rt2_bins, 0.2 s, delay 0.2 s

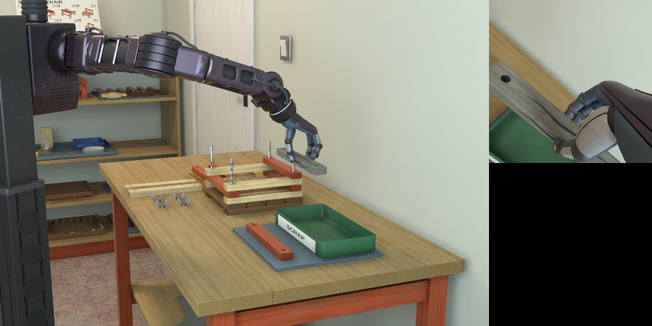R 312 -628 198, 1 2 -100, 83 -56 0, 26, tips 12 20 105, 18 59 105, 3 59 105, -10 59 102, -23 54 92. Base. Camera -1029 -1426 544, 79 57 -23, 58 -81 -1

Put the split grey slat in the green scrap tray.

0 125 119 129 130 128 128 221 129 131 127 128 126 128 128 128 128 128 128 128 128 128 128 128 128 128
